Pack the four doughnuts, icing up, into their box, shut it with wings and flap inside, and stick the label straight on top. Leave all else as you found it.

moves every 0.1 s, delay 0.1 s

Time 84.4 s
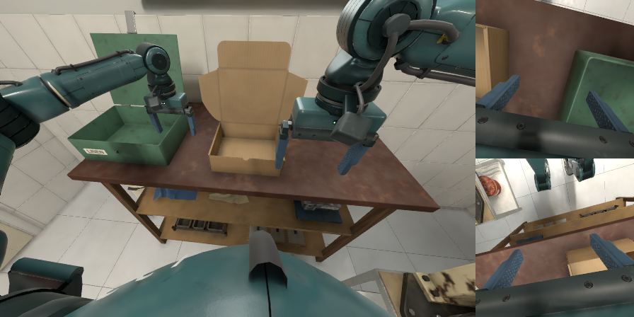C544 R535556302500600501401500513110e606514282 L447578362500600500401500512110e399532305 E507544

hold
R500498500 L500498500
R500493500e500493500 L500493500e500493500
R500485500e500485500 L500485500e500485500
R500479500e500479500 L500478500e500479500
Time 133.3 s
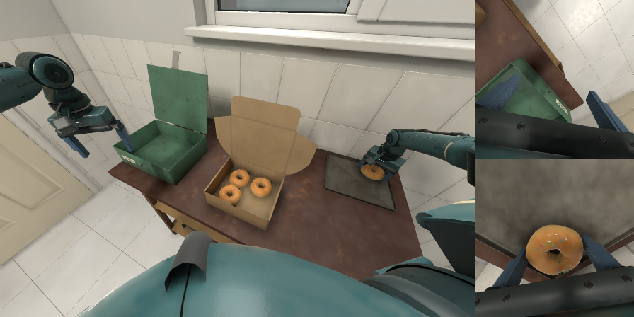C545 R648635363517598511444500583087e615548294 L404578335500600500403500477110e379533266 E487545

hold
hold
hold
hold
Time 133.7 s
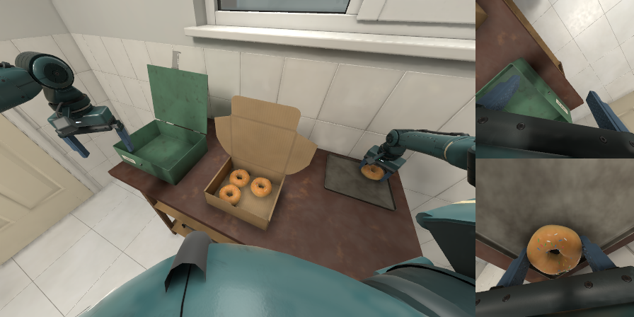C545 R648635363517598511444500583078e615548294 L404578335500600500403500477110e379533266 E487545

R500486500
R498472499
R489464493500498500500
R478464486500496500500
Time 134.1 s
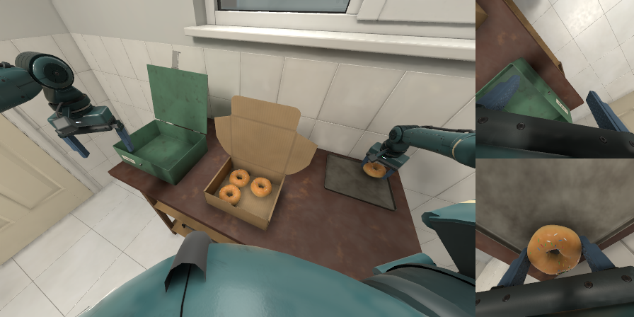C545 R648629363517598511444500583077e617545291 L404578335500600500403500477110e379533266 E487545

R467472480500495500500
R460482475500494500500
R456491472500493500500
R455496471500493501500
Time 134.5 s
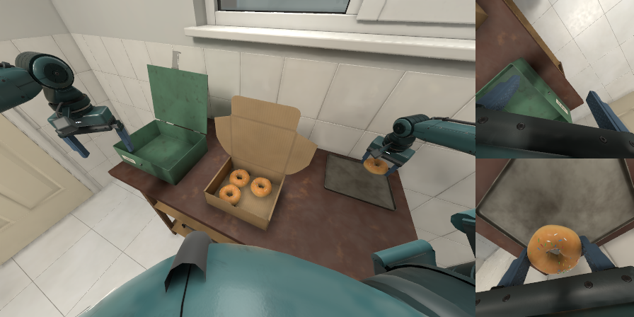C545 R633617354517598513438500578077e627539273 L404578335500600500403500477110e379533266 E487545

R455499472500493501500
R454501471499493501500
R454501472499493500500
R454501471499493500500
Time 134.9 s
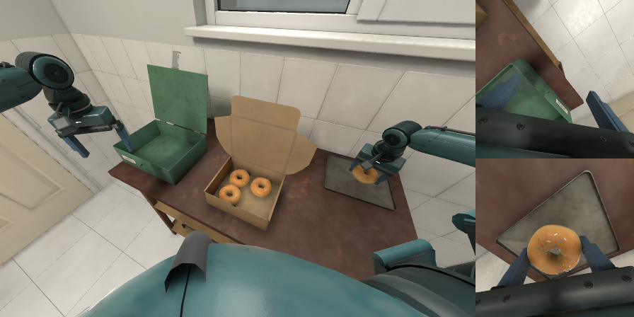C545 R614616342515598515430500571077e629539265 L404578335500600500403500477110e379533266 E487545

R454501472500493501500
R455500472500493501500
R455498473499493500500
R454496474499493500500
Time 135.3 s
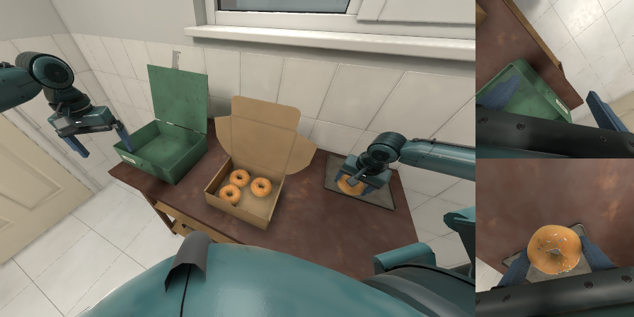C545 R597616331514598516424500565077e630539263 L404578335500600500403500477110e379533266 E487545

R452495477499493501500
R451494481500493501500
R450493487500494500500e489499534 Le501500500
R449492492500495500500e483498545
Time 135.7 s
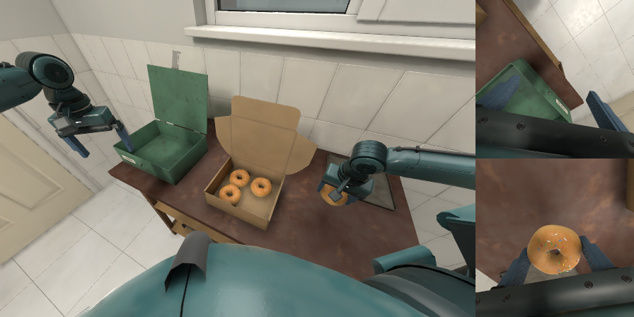C545 R574614321512598518417500556077e627539273 L404578335500600500403500477110e379533266 E487545

R448492498499496500500e476497552
R448493501499497501500e470496553
R449494504500497501500
R449495505500497500500
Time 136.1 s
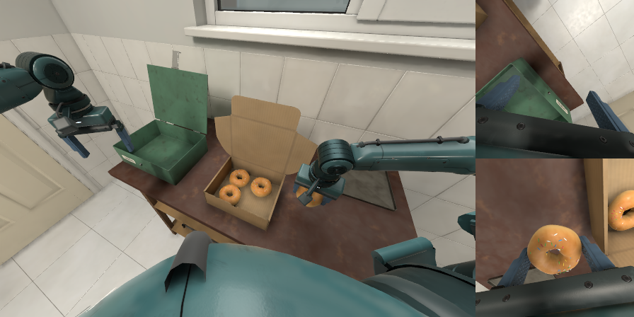C545 R554611320511598518414500551077e618538290 L404578335500600500403500477110e379533266 E487545

R447498505500497500500
R447500505500497500500
R447503504500497501500e449502535
R450505503500497501500e452503528
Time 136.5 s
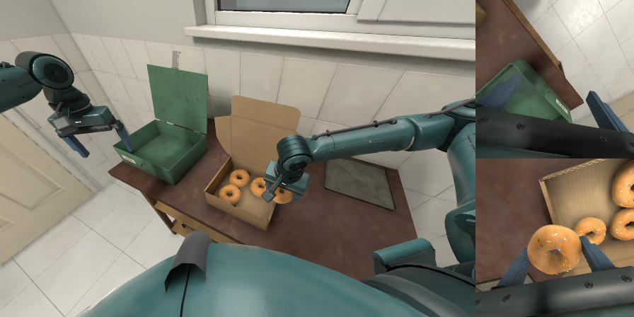C545 R532610322511598518412501548077e599538310 L404578335500600500403500477110e379533266 E487545

R459505503500497501500e458503520
R470505502
R484503501
hold
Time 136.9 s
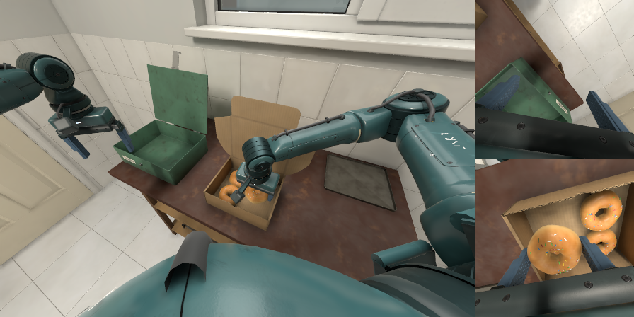C545 R515612323510598518411500545077e582539319 L404578335500600500403500477110e379533266 E487545

hold
R500500500500499500500
hold
hold
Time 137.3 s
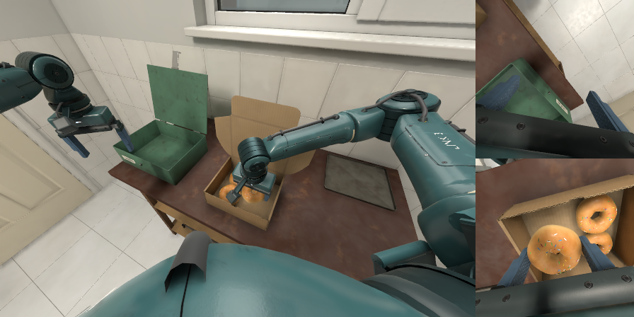C545 R513612323509598519410500544077e580540320 L404578335500600500403500477110e379533266 E487545

R501513501
R502527502
R502536502
R501536502
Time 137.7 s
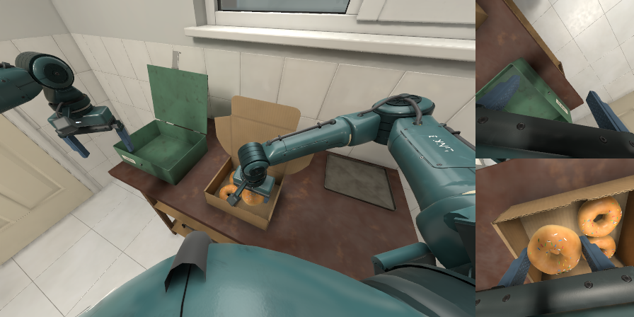C545 R513620324509598518410500544077e580545320 L404578335500600500403500477110e379533266 E487545

R501532500
R501526500e494511500
R500519500
R500513500500500500516
